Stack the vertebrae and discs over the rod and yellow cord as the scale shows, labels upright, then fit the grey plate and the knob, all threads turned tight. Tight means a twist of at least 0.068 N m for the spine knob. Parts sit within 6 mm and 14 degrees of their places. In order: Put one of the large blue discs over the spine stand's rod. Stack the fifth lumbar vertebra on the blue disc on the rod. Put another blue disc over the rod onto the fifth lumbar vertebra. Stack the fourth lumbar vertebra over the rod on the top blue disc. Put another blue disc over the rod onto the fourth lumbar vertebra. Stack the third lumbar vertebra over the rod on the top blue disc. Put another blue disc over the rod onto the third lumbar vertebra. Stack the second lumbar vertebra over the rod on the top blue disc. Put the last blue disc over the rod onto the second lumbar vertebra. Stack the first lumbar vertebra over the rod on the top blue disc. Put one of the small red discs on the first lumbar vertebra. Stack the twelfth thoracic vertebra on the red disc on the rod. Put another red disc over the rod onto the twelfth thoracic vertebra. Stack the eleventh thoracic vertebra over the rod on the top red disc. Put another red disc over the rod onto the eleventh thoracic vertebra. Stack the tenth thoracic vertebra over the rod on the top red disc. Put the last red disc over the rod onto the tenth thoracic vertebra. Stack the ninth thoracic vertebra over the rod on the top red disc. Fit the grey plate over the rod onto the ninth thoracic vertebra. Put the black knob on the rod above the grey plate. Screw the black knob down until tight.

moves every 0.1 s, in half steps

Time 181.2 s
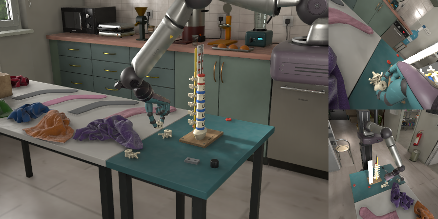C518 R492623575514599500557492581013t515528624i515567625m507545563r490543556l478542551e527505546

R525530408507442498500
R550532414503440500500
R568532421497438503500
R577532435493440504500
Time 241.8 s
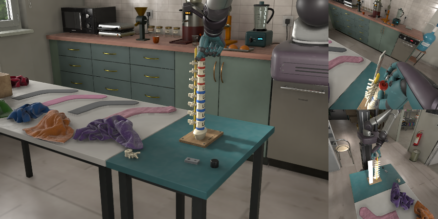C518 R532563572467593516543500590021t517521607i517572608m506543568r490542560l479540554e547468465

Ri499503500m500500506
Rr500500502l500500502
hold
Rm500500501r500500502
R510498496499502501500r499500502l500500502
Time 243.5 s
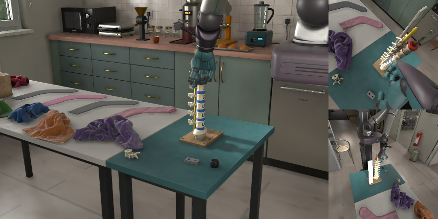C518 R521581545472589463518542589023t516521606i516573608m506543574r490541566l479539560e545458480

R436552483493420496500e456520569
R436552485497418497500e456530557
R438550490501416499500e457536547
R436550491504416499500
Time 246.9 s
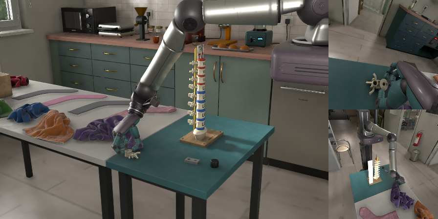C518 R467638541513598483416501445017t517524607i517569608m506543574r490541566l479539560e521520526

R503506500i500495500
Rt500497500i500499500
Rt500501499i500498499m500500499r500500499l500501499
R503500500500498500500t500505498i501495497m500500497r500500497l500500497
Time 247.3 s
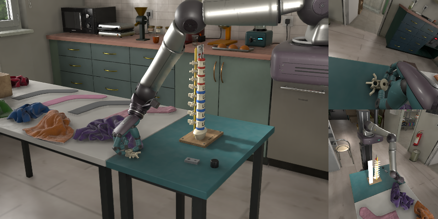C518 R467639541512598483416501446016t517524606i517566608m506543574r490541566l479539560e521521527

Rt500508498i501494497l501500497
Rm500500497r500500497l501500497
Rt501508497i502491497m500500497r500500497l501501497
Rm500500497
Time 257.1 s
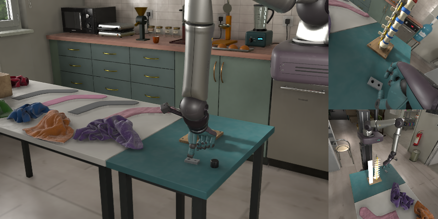C518 R524631524489599506544500590020t517523606i517571607m506544574r490540566l478539560e525494484

hold
hold
R506512508
R509526514
R510540515e493544496
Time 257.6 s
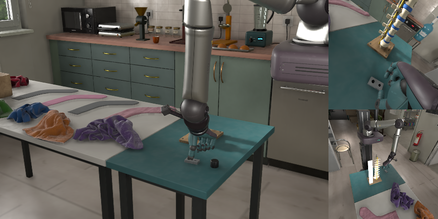C518 R524634525489599506544500590020t517523606i517571607m506544574r490540566l478539560e525495484

R507544513t500505500i500495500e494548492
R504540507
R503530503i500495500
R504518501t501502500i501495500
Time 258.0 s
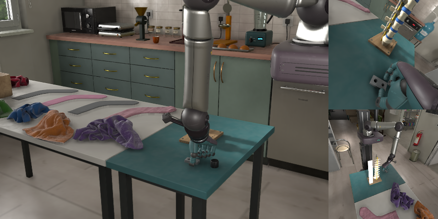C518 R525640526489599506544500590013t517527606i517566608m506544574r490540566l478539560e524502483

Ri501495500
Rt501501500i501495500
Rt500498500i500499500
Rt500501499i500498499m500500499r500500499l501500499
Rt499504498i500497498m500500497r500500497l501500497
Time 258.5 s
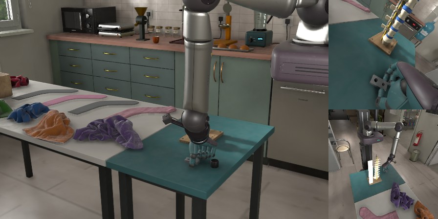C518 R525641526489599506544500590011t518527606i518563607m506544574r490540566l479539559e524503483

Rt500506498i501496498
Rt500506498i501494498m500500497r500500497
Rm500500497r500500497l501501497
Rm500500497
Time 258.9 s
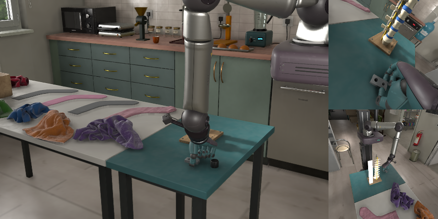C518 R525641526489599506544500590009t518529606i518563608m506544570r490540562l479540556e524503483

Ri501493497m500500497r500500497
Rm500500497r500501497l500500498
R501498501
R501494501m500500497r500501497l500500498
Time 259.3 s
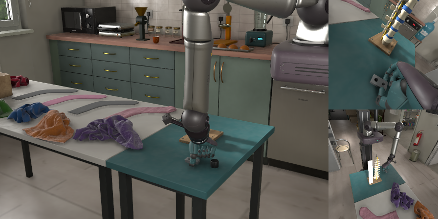C518 R525641526489599506544500590009t518529606i518563608m506544567r490541559l479540553e524503483

R501484501
R503470503m500500497r500501498l500501498
R503442508499502501500
R504408515500504500500
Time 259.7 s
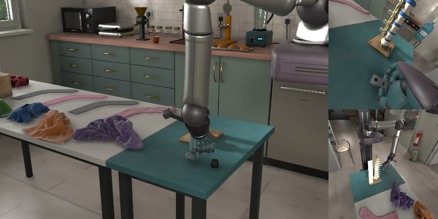C518 R525635527489599505545500589009t518529606i518563608m506544563r490542556l478541551e524499483

R505380524500508500500m500501499r499501499l500501499e520382534
R506364531500508500500
R509360537500510500500
R511358541500510500500
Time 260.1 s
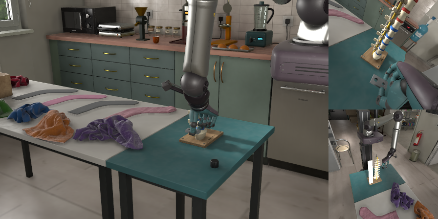C518 R526616531489599506548500588010t518529606i518563608m506545563r490542556l478542551e528478490

R511360544500508500500e563368558
R512360545500508500500e574374555
R515362548e586380552
R515362551500506500500e596386554
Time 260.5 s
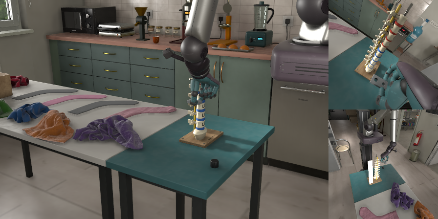C518 R527593538489599506552500585010t518529606i518563608m506545563r490542556l478542550e540457500

R515364554
R516366555500504500500
R515368559
R515372565
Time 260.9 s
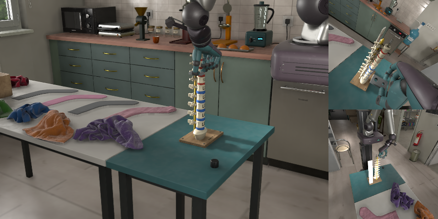C518 R529568548489599506554501584010t518529606i518563608m506545563r490542556l478542550e558440508

R517378572
R518388579
R518406585
R515428587
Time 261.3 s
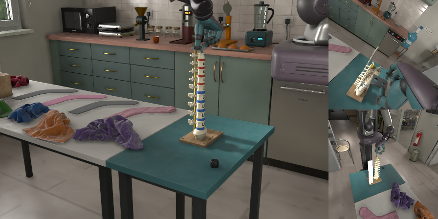C518 R532550561489599506554501584010t518529606i518563608m506545563r490542556l478542550e575431513

R513454582
R508478566
R506496548
R503508528501502501500
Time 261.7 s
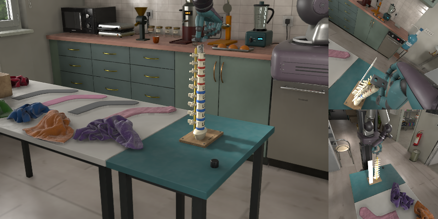C518 R533547571490599506554500584010t518529606i518563608m506545563r490542556l478542550e578430516

R503510514e484506499
hold
hold
hold
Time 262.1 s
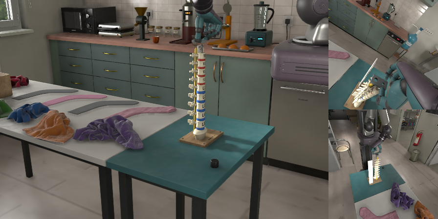C518 R533548573489599507555500584010t518529606i518563608m506545563r490542556l478542550e577431516

hold
R503502497
R503504497500502500500
R503508497
R501512499
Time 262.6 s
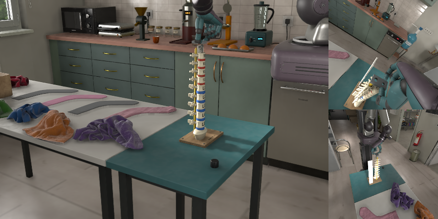C518 R533549572489599507555500583010t518529606i518563608m506545563r490542556l478542550e576431516

R501516499
R503518500
R503522500
R503526500
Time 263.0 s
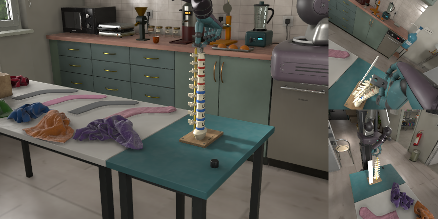C518 R533552572489599507556500583010t518529606i518563608m506545563r490542556l478542550e573432516

R503526500
R503520500
R503514500
R503508500
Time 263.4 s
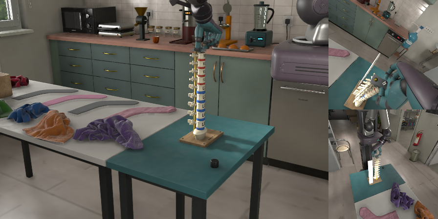C518 R533556572489599507556500583010t518529606i518563608m506545563r490542556l478542550e570434517

R503506500
hold
hold
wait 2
Rt500502499i501496498
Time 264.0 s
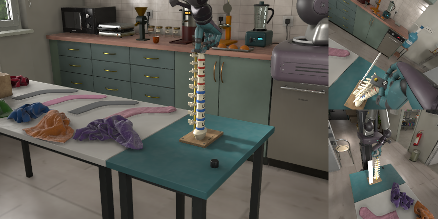C518 R533556572489599507555500583010t518529606i518563608m506545563r490542556l478542550e569434517

Rt501500500i500499500
R504498501t500498500i500502500
Rt499495502i499504500
Rt498492501i499508499m500499503r500499502l500499501
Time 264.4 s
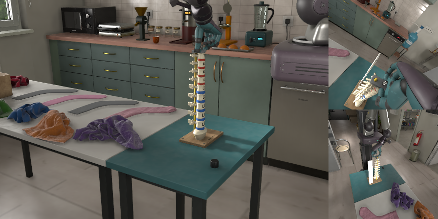C518 R533556572489599507555500583014t518526607i517566608m506545563r490542556l478542551e569434517

R503498500t499494500m500499506r500498506l501498505
Rt500498499i500504500r500499505l500499504
Rm500500506l501498504
Rt500501499m500500506r500500502l501499504
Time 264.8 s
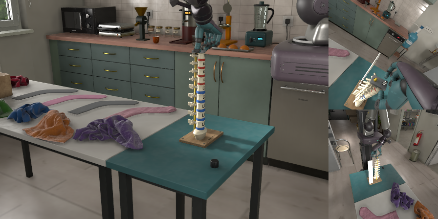C518 R533556572489599507556500583020t517522607i517572608m506544570r490541561l478539555e569434517

Rr500500502l501499504
R506498497t499499500i499501500r500500502l500501503
R513502493500498500500m500500501r500500502l500500502
R522512483500494500500r500500502
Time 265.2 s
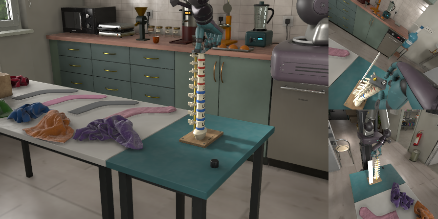C518 R534556571489599507555500583021t516522607i517572608m506543574r490541564l478539559e570434517

R531530468500488497500t500499500r500500502
R535554453499480496500r500500502
R533580440499472496500
R527600432497468494500e422542463
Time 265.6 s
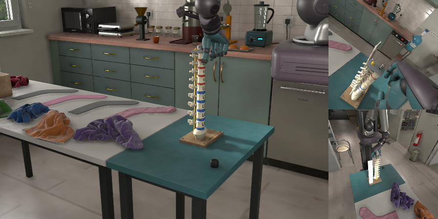C518 R539566564491599505545499589022t516521607i517573608m506543574r490541566l478539559e567435515

R520612428498466493500
R514616425498466493500
R509616425497466494500
R504616424497470494500
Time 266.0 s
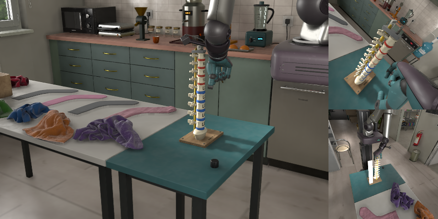C518 R540583553493600503529499596022t516521607i517573608m506543574r490541566l478539559e549447505

R502614421497472494500
R499614418497476494500e426620398
R499616415496478496500e442622399
R497616414497480497500
